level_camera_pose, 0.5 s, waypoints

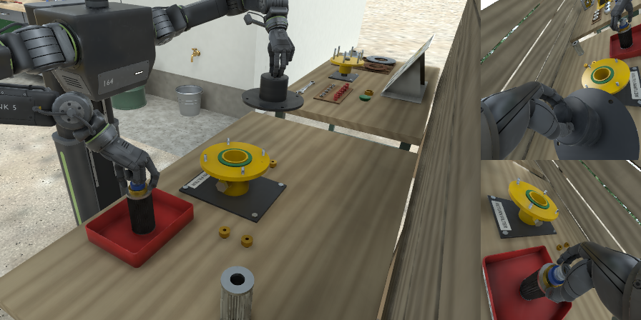R -210 435 614, 0 100 0, 100 0 0, 45, tips 13 11 105, 20 68 105, 6 68 105, -9 34 55, -18 33 50. L 113 280 982, 0 100 0, -26 0 97, 27, tips 13 -19 104, 20 -58 105, 6 -58 105, -9 -36 47, -18 -35 43. Base. Camera 572, 2 51 86, 100 -4 0
R447609403500600500600500500045t500500500i500500500m500500500r500500500l500500500 L528570495500600500474500597027t500500500i500500500m500500500r500500500l500500500 B500500500

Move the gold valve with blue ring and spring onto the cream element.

R447610403500600500600500500036t500504499i500495500m500497500 L528569495500600500474500597012t501483495i499508498m499508497
